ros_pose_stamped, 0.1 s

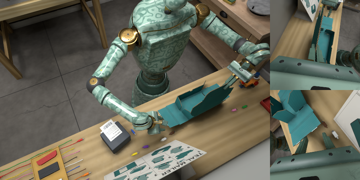R 515 -254 68, 2 61 -79, 91 -33 -23, 50. L 536 79 237, 9 -66 -75, -100 -8 -4, 2. Base. Camera 814 -539 1027, -49 22 -84, 44 90 -2
right_pose: {position: {x: 0.5153, y: -0.2544, z: 0.0682}, orientation: {x: -0.795, y: -0.514, z: -0.185, w: 0.265}}
right_gripper: {position: 0.0499}
left_pose: {position: {x: 0.5356, y: 0.0787, z: 0.2371}, orientation: {x: 0.683, y: -0.639, z: 0.274, w: 0.225}}
left_gripper: {position: 0.0023}
base: {forward: 0.0000, left: 0.0000, turn_left: 0.000}

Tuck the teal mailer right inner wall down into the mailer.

right_pose: {position: {x: 0.5117, y: -0.2469, z: 0.0745}, orientation: {x: -0.828, y: -0.444, z: -0.180, w: 0.292}}
right_gripper: {position: 0.0500}
left_pose: {position: {x: 0.5376, y: 0.0650, z: 0.2267}, orientation: {x: 0.692, y: -0.645, z: 0.246, w: 0.210}}
left_gripper: {position: 0.0000}
base: {forward: 0.0000, left: 0.0001, turn_left: 0.000}
